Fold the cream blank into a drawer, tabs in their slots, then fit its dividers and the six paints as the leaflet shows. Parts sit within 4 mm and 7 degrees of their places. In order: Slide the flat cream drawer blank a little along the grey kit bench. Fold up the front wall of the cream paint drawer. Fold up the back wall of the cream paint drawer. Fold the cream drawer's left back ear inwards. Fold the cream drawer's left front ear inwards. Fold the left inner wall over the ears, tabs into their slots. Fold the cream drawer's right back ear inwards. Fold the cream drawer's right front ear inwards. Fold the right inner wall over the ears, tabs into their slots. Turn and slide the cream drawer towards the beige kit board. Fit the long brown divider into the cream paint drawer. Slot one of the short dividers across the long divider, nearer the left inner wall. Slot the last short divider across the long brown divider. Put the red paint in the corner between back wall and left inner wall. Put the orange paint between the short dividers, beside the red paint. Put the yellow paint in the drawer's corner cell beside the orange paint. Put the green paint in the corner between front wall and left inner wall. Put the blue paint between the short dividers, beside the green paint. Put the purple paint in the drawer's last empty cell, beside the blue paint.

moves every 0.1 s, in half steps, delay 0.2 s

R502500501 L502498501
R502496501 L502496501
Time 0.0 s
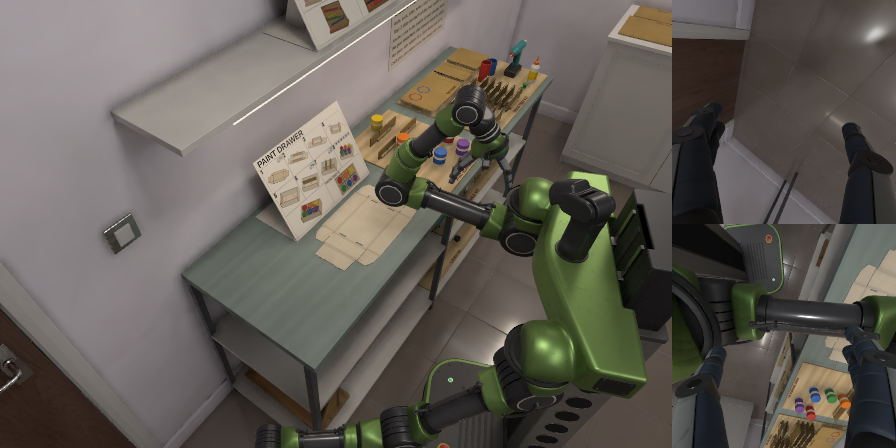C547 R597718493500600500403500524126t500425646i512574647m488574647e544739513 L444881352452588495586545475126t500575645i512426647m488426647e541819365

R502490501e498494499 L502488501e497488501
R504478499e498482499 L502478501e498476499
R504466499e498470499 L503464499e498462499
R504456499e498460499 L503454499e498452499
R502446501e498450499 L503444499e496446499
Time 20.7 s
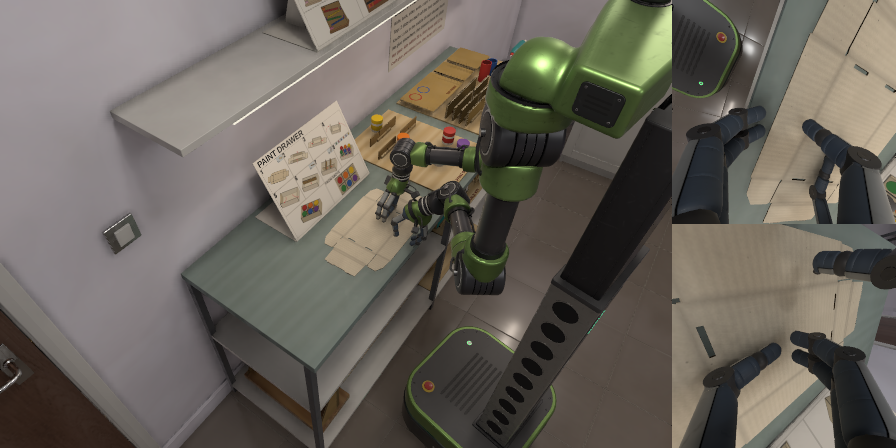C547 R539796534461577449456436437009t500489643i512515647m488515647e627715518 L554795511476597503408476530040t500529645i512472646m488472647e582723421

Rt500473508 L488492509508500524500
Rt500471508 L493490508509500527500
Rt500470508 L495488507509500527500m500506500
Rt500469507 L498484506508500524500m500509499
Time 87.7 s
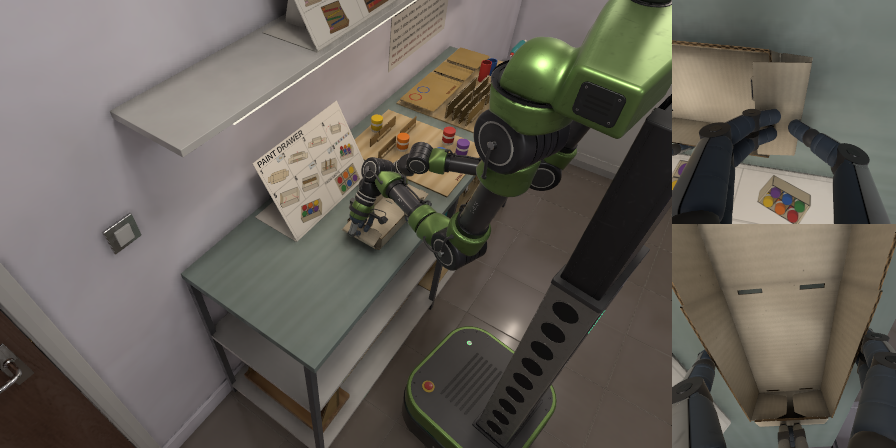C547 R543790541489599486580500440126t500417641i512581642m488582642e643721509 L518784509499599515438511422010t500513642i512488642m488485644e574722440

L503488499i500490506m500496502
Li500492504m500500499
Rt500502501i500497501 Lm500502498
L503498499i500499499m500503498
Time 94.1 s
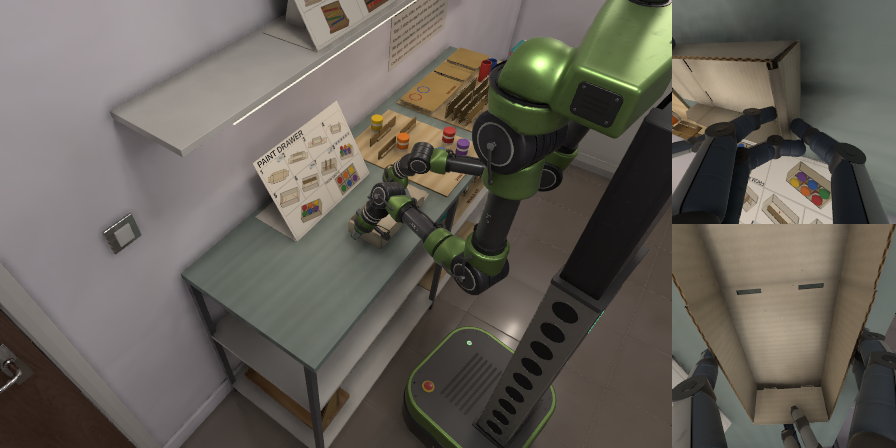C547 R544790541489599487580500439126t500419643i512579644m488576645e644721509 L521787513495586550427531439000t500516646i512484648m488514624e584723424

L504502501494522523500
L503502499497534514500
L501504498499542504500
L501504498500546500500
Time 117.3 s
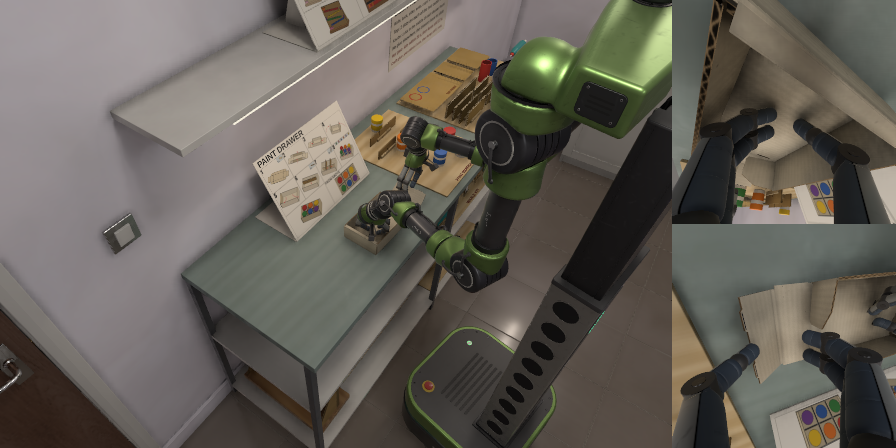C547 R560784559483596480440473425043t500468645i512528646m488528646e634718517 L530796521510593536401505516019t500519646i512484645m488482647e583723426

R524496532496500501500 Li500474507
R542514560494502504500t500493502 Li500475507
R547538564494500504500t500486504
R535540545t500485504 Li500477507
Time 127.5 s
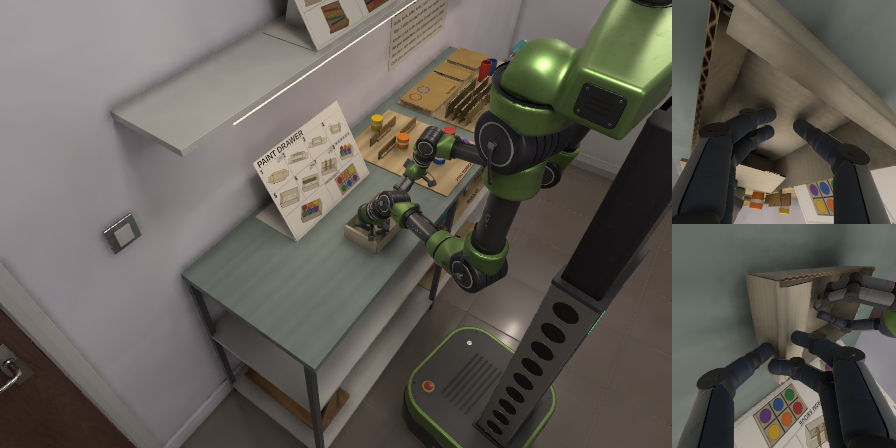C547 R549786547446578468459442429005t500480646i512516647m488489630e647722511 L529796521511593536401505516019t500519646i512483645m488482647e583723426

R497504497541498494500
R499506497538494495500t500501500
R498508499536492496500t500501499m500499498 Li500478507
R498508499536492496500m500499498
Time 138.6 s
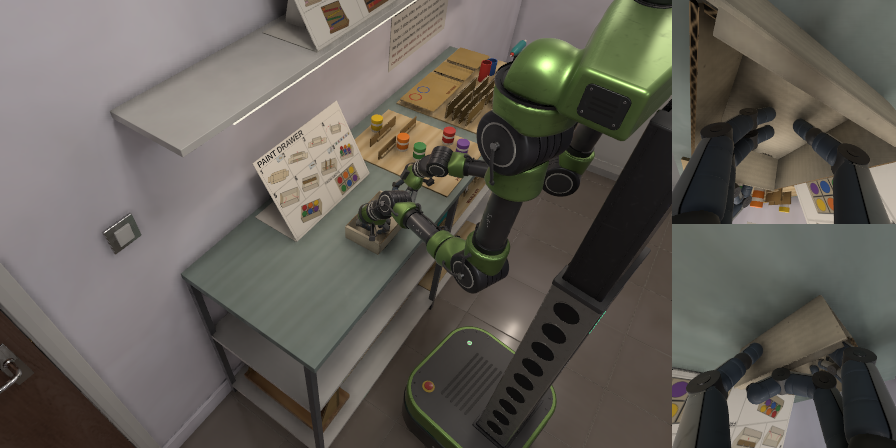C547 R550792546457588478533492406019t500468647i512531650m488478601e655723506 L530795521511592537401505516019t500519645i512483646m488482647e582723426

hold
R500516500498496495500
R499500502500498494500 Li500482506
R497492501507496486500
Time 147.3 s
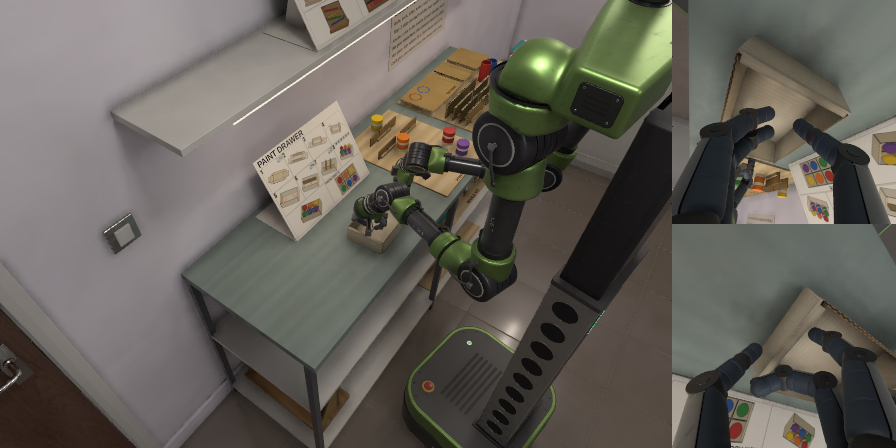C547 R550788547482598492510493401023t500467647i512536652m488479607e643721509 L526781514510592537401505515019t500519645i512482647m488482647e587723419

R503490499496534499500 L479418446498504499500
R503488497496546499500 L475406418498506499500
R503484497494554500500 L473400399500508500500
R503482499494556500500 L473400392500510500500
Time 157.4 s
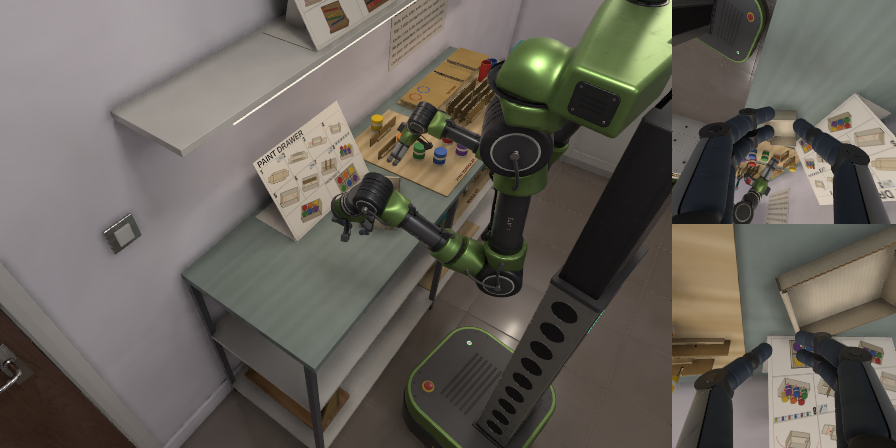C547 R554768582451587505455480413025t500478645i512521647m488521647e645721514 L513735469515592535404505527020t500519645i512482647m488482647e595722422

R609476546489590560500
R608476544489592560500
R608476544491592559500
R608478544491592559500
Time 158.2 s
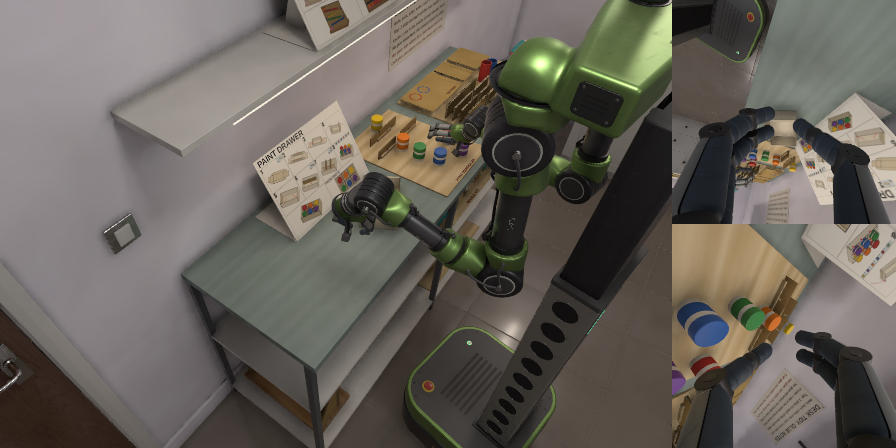C547 R588760599437548561431429485025t500478645i512521647m488521647e667723497 L513735469515592535404505527020t500519645i512482647m488482647e595722422

R601484545496594558500
R600486547498594559500
R600488547498594559500
R602488548498594559500
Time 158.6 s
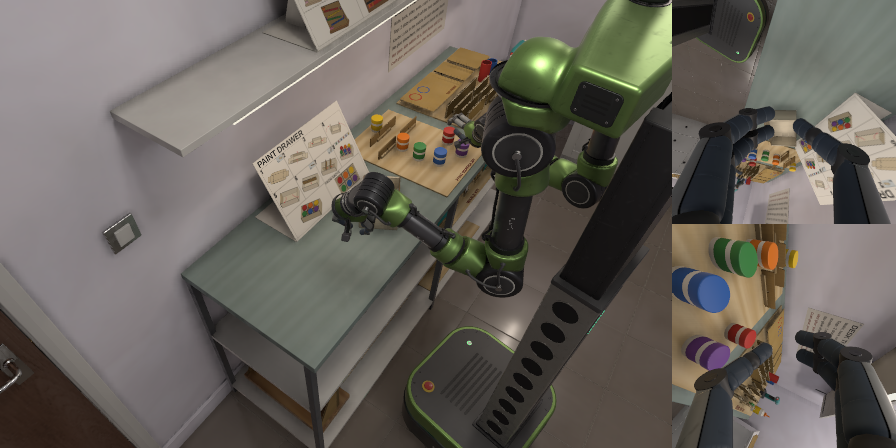C547 R606756607465533588462410519025t500478645i512521647m488521647e670722492 L513735469515592535404505527020t500519645i512482647m488482647e595722422

R601488550498594559500
R601490550500594558500
R601492550500594558500
R601494550500594558500
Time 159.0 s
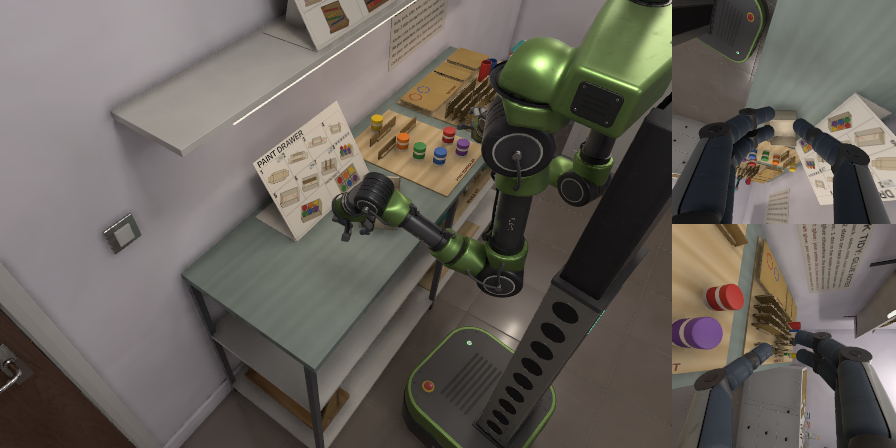C547 R627754618512530595516405528025t500478645i512521647m488521647e666723495 L513735469515592535404505527020t500519645i512482647m488482647e595722422

R600494552500594558500
R602496552502594558500
R602496554502594558500
R604498553504594559500
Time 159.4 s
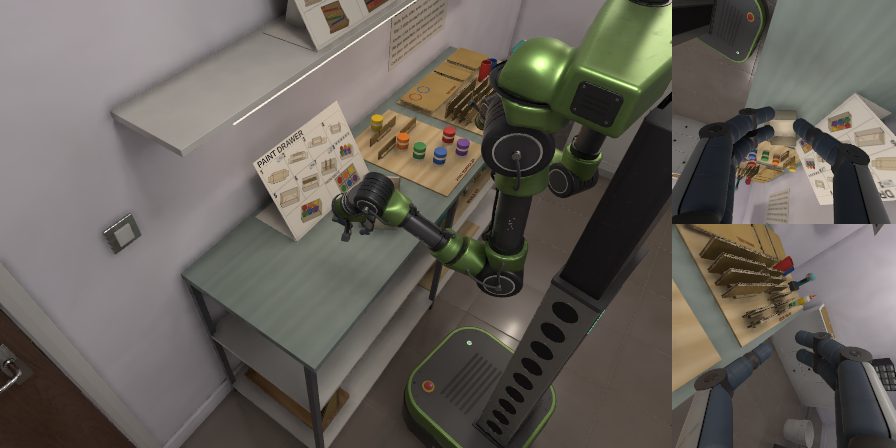C547 R643754625545539580553416511025t500478645i512521647m488521647e662723502 L513735469515592535404505527020t500519645i512482647m488482647e595722422

R604498553505594557500
R604500553505594557500
R606500554507594558500
R608500554507592558500
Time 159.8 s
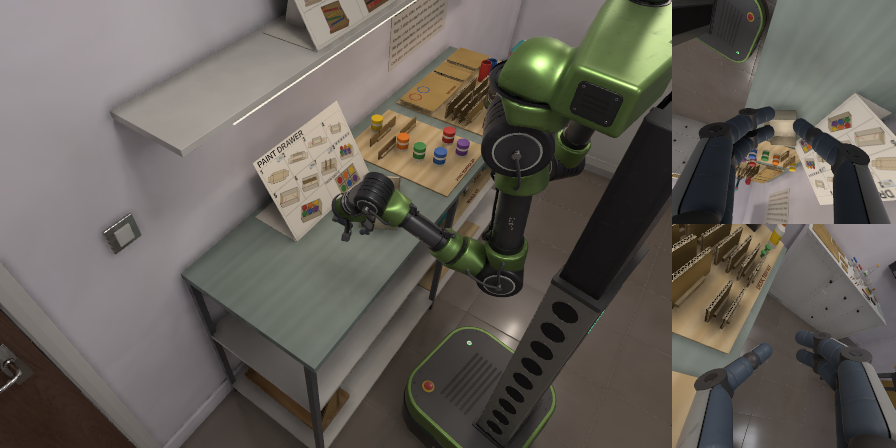C547 R661754634565558549574439472025t500478645i512521647m488521647e658722517 L513735469515592535404505527020t500519645i512482647m488482647e595722422

R609502553508592558500
R610502553508592558500
R610504553510592559500
R607504550511590557500
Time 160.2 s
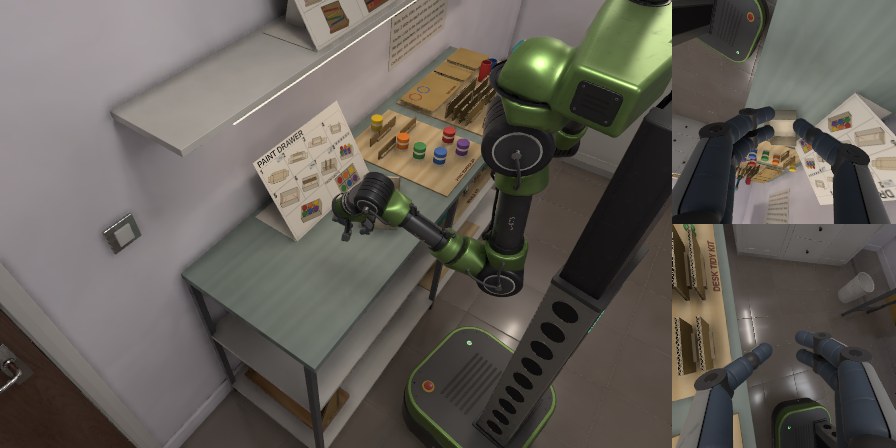C547 R679755643559579515564466431025t500478645i512521647m488521647e660718535 L513735469515592535404505527020t500519645i512482647m488482647e595722422

R593502543512576549500
R572502531509558539500
R543498516506534524500
hold
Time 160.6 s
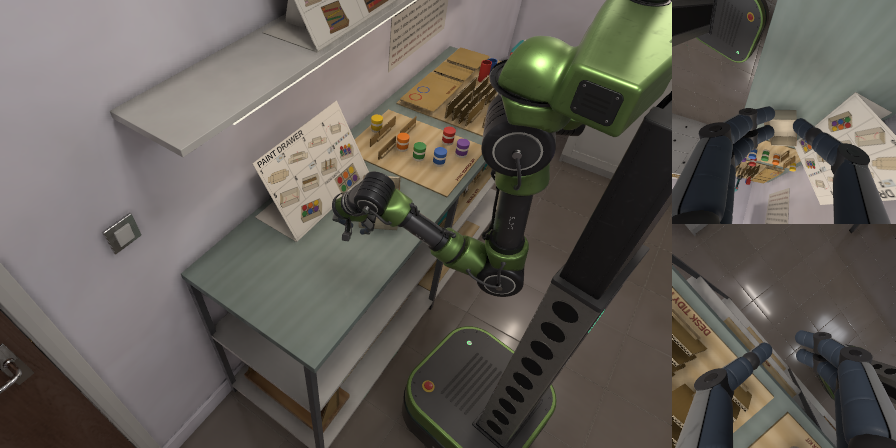C547 R696757652533594496529486405025t500478645i512521647m488521647e668710551 L513735469515592535404505527020t500519645i512482647m488482647e595722422

hold
hold
R499498497
hold
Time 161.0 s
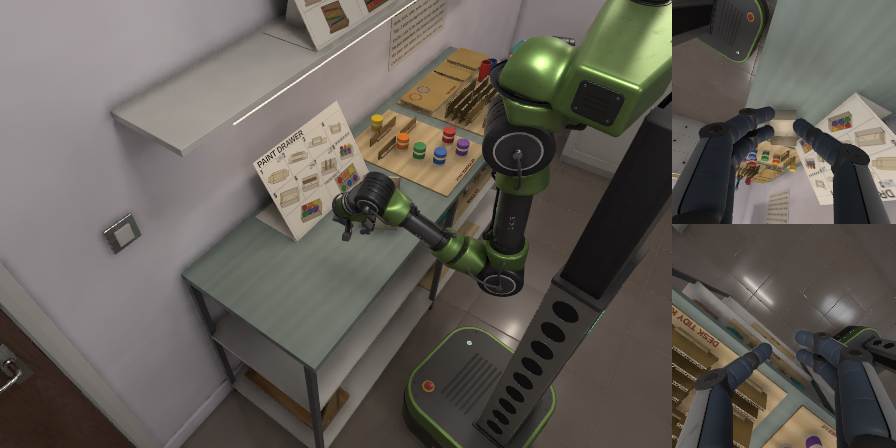C547 R700757653525597495519489402025t500478645i512521647m488521647e672707554 L513735469515592535404505527020t500519645i512482647m488482647e595722422

B500500506
B501499517
B501498530
B502498542
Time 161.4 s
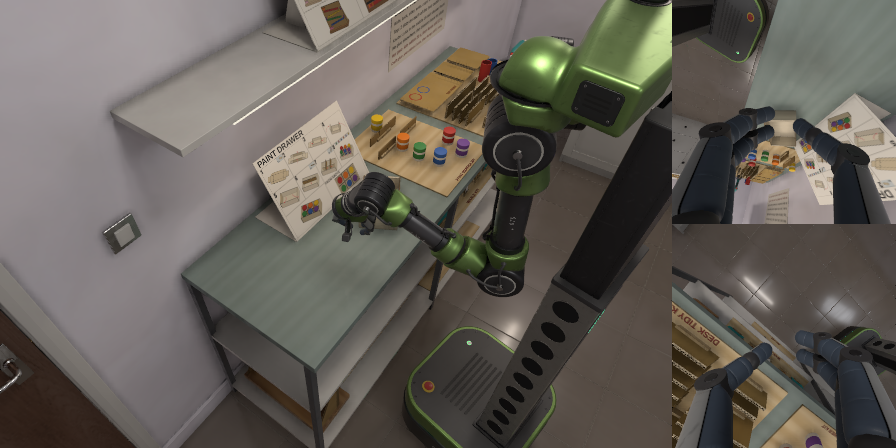C547 R698757654526597495521489403025t500478645i512521647m488521647e672707555 L513735468515593535404505526020t500519645i512482647m488482647e595722422

B503498552
B503497561
B503497569
B503497575
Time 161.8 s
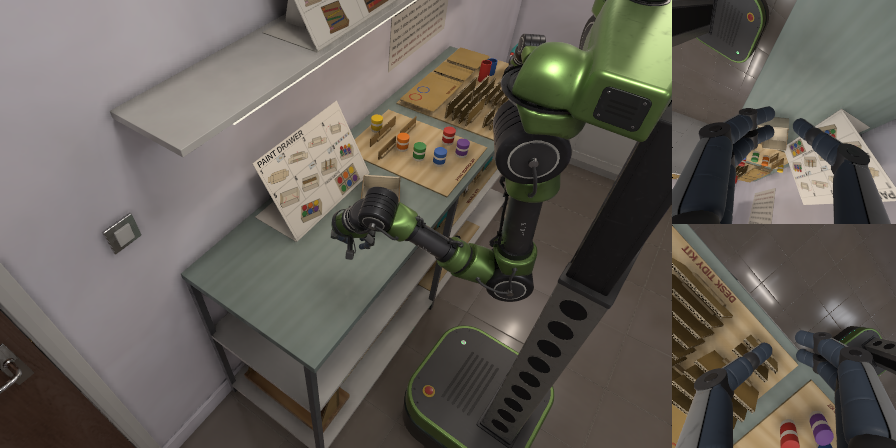C547 R671757662526597498533489406025t500478645i512521647m488521647e660707559 L512735453510593537401505514020t500519645i512482647m488482647e599722419

B504496579
B504496581
B504496581
B504496579
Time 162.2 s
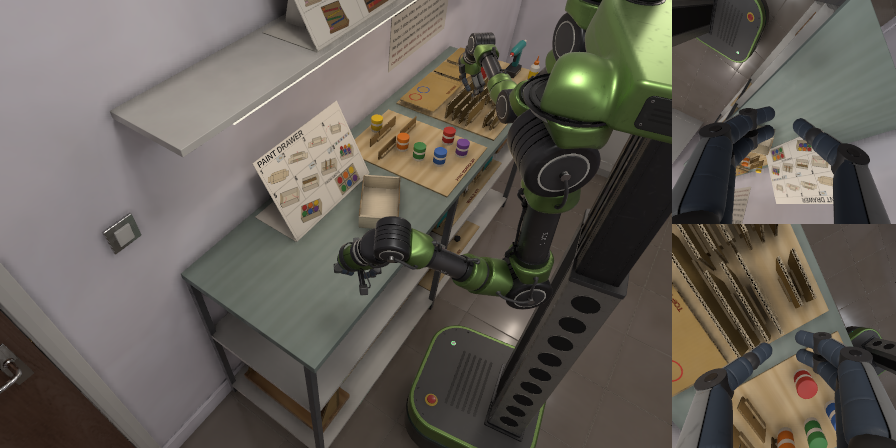C547 R624757666526596504553489416025t500478645i512521647m488521647e636707564 L514735428502592538400505492020t500519645i512482647m488482647e606722414

B504496574
B503497568
B503498560
B502498551
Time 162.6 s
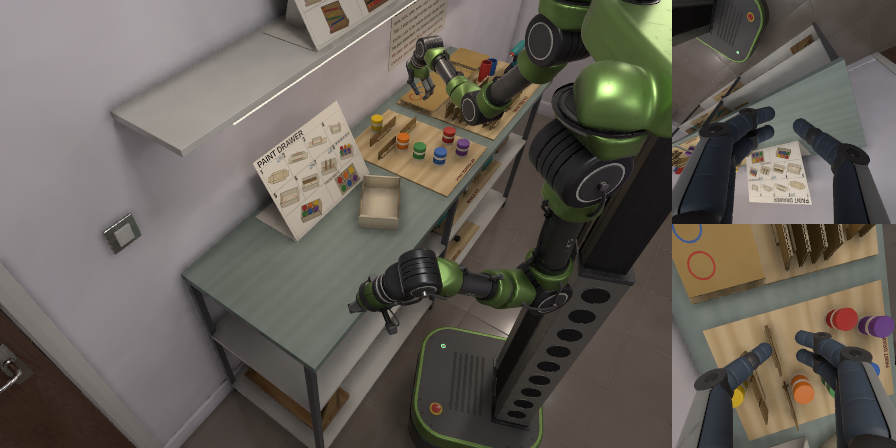C547 R571757659524596510572489431025t500478645i512521647m488521647e605707562 L523735402493592537405505468020t500519645i512482647m488482647e617722410

B502498539
B501498527
B501499515
hold
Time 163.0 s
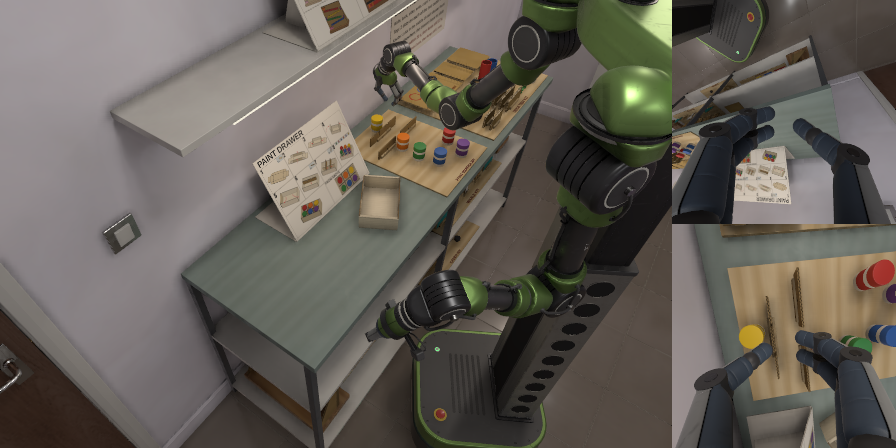C547 R546757651523596513579489440025t500478645i512521647m488521647e592707559 L530735389488592536410505457020t500519645i512482647m488482647e622722409

hold
hold
hold
hold
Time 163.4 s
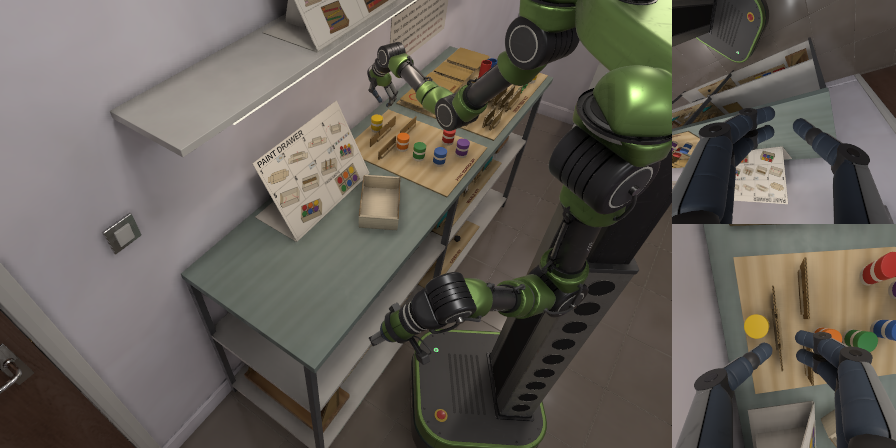C547 R545757650523596513580489441025t500478645i512521647m488521647e591707558 L530735389488593536410505456020t500519645i512482647m488482647e622722409

hold
R503502499 L503504499
R503516499e500518500 L503518499e500518500
R503534499e500536500 L503536499e500536500
R501550496e500550500 L503552497e500552500
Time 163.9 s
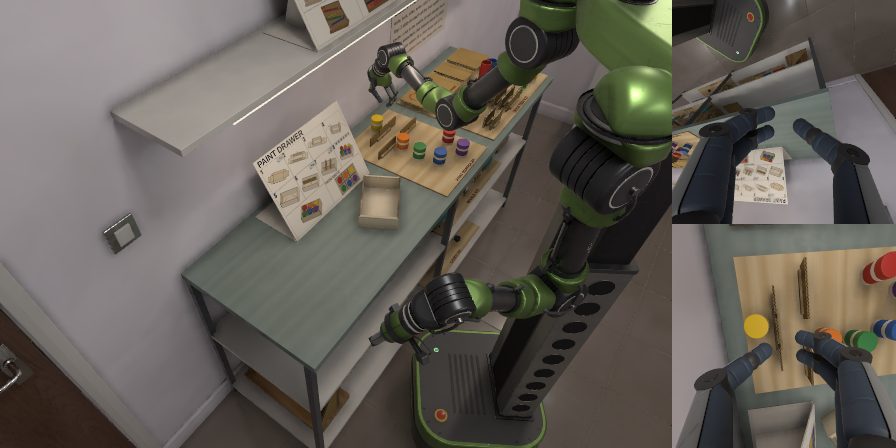C547 R545757650523596513580489441025t500478645i512521647m488521647e591707558 L530736388488593536410505456020t500519645i512482647m488482647e622722409

R501552496e500554500 L501554496e500554500
R501546498e500552500 L501548496e496554499
R503530499e499538502 L501532498e496540499
R503512499
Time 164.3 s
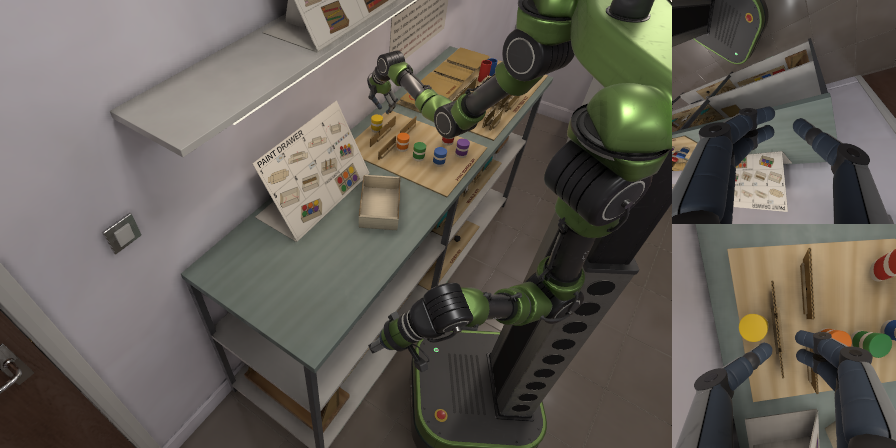C547 R545766650523597513580489441025t500478645i512521647m488521647e591714558 L530744388488593536410505456020t500519645i512482647m488482647e623729409

hold
L503500497
hold
hold
R499506496
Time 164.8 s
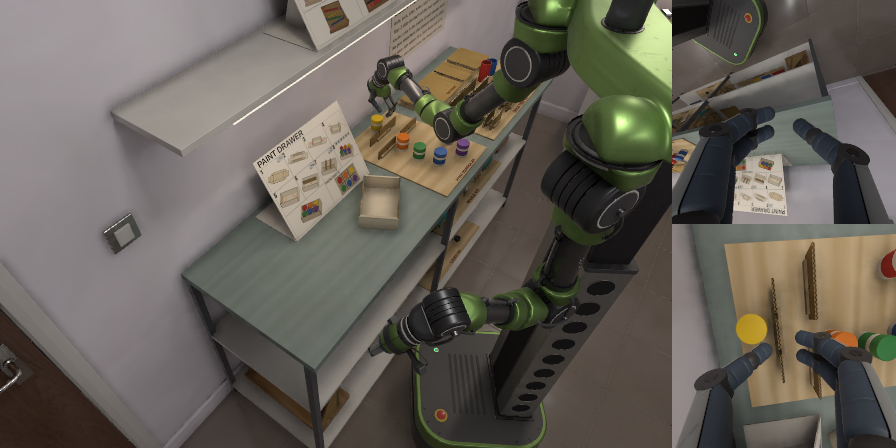C547 R545769650523596513580489441025t500478645i512521647m488521647e591719558 L530747388488593536410505456020t500519645i512482647m488482647e622734409

R491548488500498500500
R483588481
R485584482
R491546490
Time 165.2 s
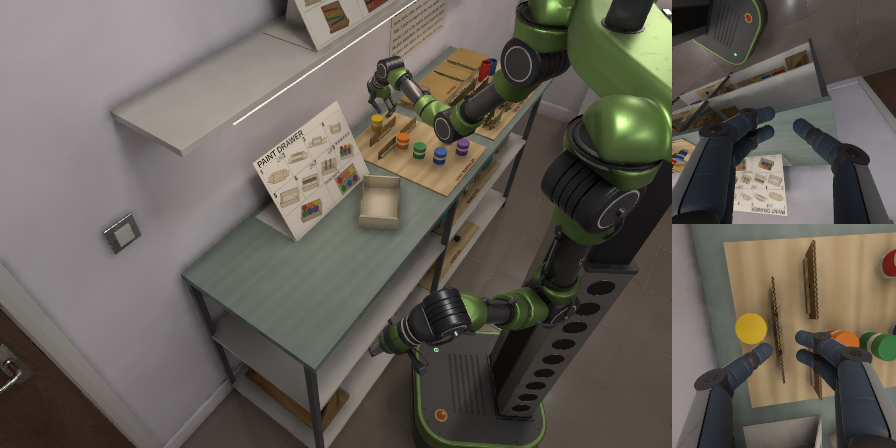C547 R544773649523597513580489441025t500478645i512521647m488521647e590719558 L530747388488593536410505456020t500519645i512482647m488482647e622734409

hold
hold
hold
hold
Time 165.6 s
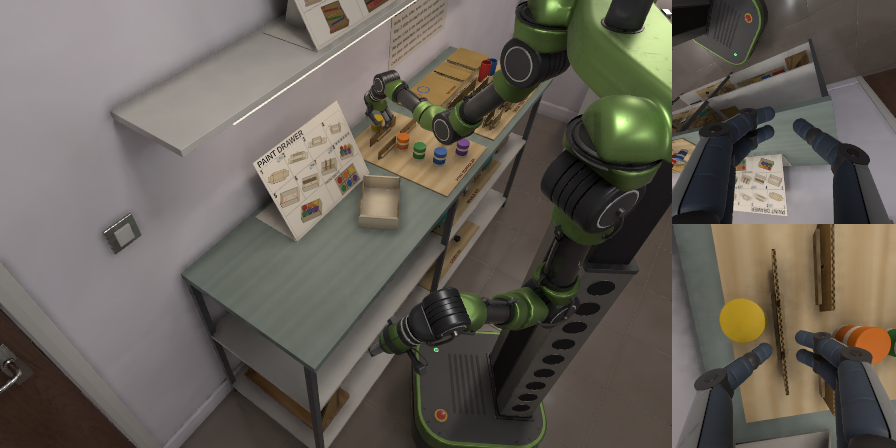C547 R542782648523596513580489442025t500478645i512521647m488521647e590719557 L530747388488593536410505456020t500519645i512482647m488482647e622734409

hold
R501496496
R499496496
hold
hold
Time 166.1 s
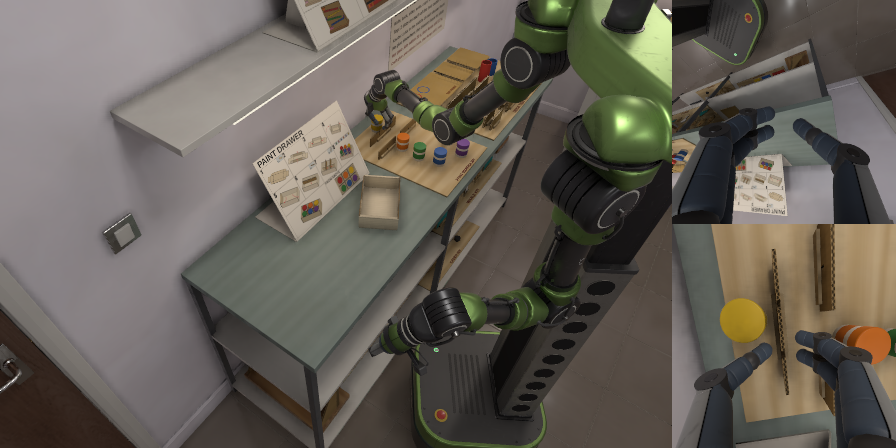C547 R542782648523596513581489442025t500478645i512521647m488521647e590719557 L530747388488593536410505456020t500519645i512482647m488482647e622734409

hold
R503510499t500504500i500496500m500496500
R503526499i500495500m500495500
R503540499t500504500i500495500m500495500
R503544497t500504500i500495500m500495500
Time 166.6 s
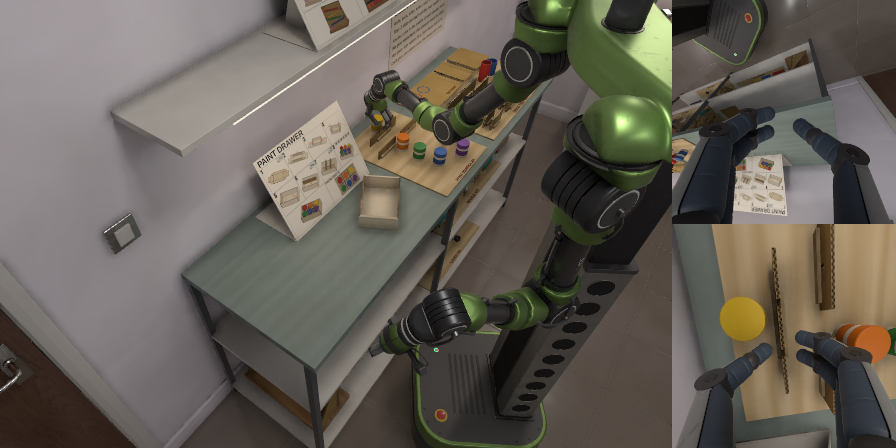C547 R542782648523596513581489442024t500479645i512520647m488520647e590719557 L530747388488593536410505456020t500519645i512482647m488482647e622734409

R501530496t500504500i500495500m500495500
R501516496t500504500i500495500m500495500
Rt500504500i500495500m500495500
Rt500504500i500495500m500495500
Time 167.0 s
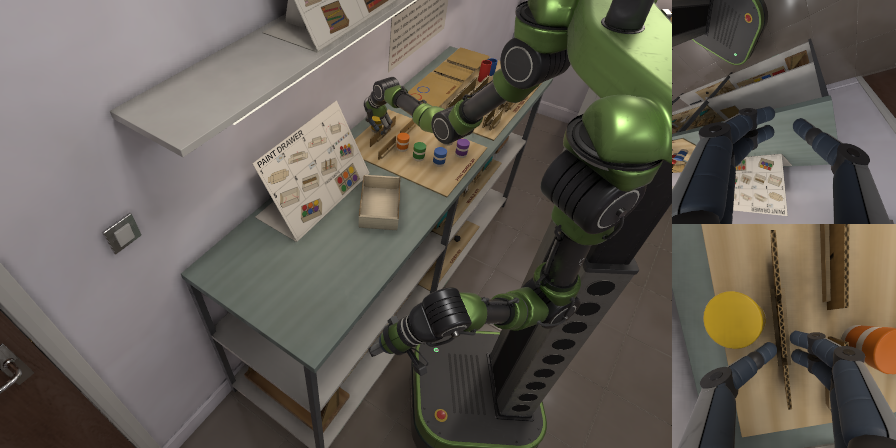C547 R542789648523596513580489442012t500485645i512514647m488513647e589719558 L530747388488593536410505456020t500519645i512482647m488482647e622734409

Rt500504500i500495500m500495500
R503494499t500504500i500495500m500495500
R503482499t500501500i500499500m500499500
R503464499t500505498i500495498m500496498
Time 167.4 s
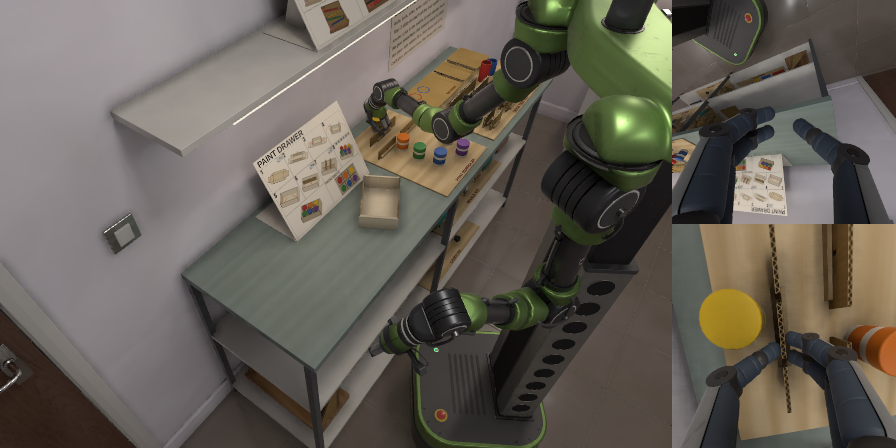C547 R542790648523596513581489442003t500488645i512509647m488509647e589719558 L530747388488593536410505456020t500519645i512482647m488482647e622734409

R502426494500498500500t500511494i500491495m500492495
R501394481t500515492i500489494m500489494
R499398444500492500500t500513493
R497430403500486500500t500513494i500489495m500489495
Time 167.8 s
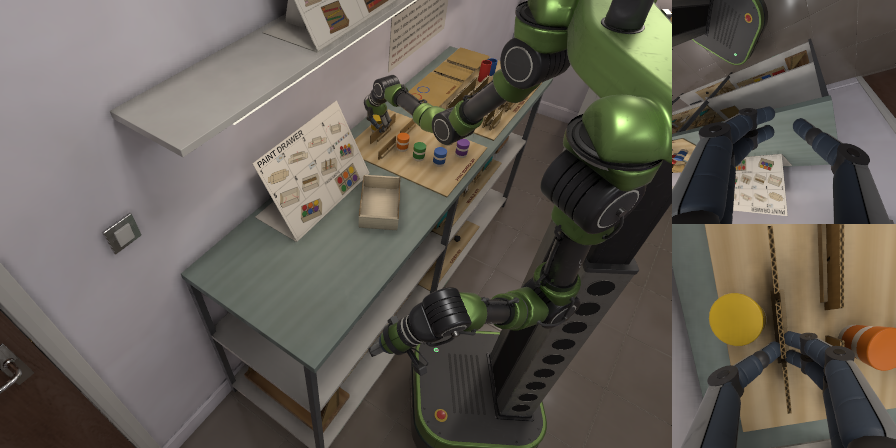C547 R542785648522597513581489442001t500490645i512507647m488507647e590719557 L530747388488593536410505456020t500519645i512482647m488482647e622734409

R496466371500480500500
R494486355500480500500
R495496351498478499500
R495500351498478499500
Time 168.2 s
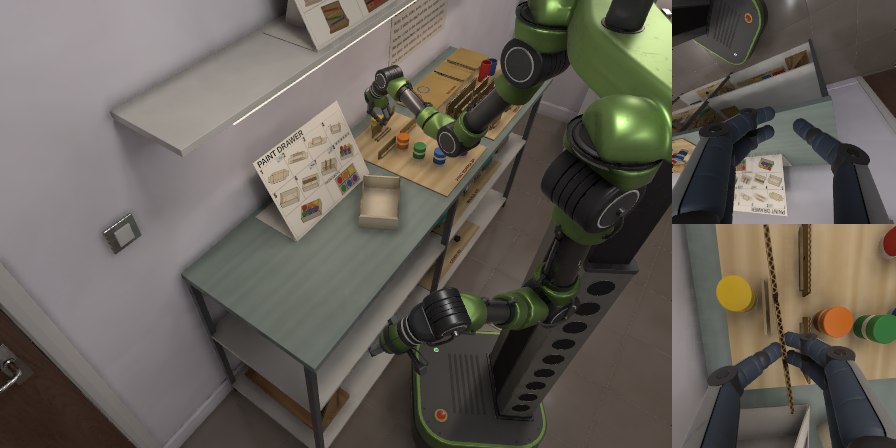C547 R541771635521596516585490448000t500491644i512507646m488507646e594726547 L530747388488593536410505456020t500519645i512482647m488482647e622734409

R495500351498478499500
R493500350498480499500
R495500351498480499500
R494500353500478500500
